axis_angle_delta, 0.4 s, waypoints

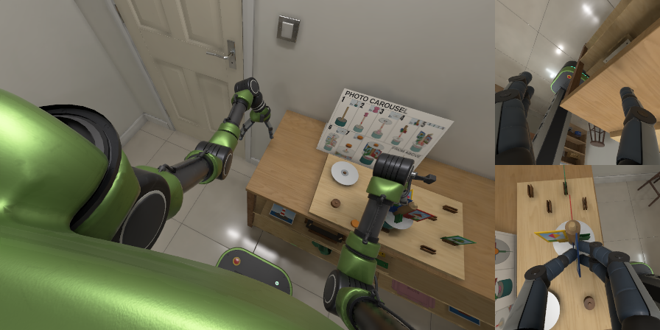R 538 -328 211, -8 -57 -82, -100 3 8, 0, tips 0 -8 145, 12 8 146, -12 7 147. L 638 251 97, -30 -2 -95, 53 -84 -15, 126, tips 0 75 145, 12 -74 147, -12 -74 147. Base. Camera 95 30 870, 44 22 -87, 44 -90 0

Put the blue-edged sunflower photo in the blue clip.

right position: 0.2 -0.2 -0.2; rotation: 0.25 0.70 0.67 0.5; thumb: 0.0 0.7 -0.3; index: 0.0 -0.6 -0.2; middle: 0.0 -0.7 -0.3
left position: 0.0 0.0 0.0
base: 0.0 0.0 0.0
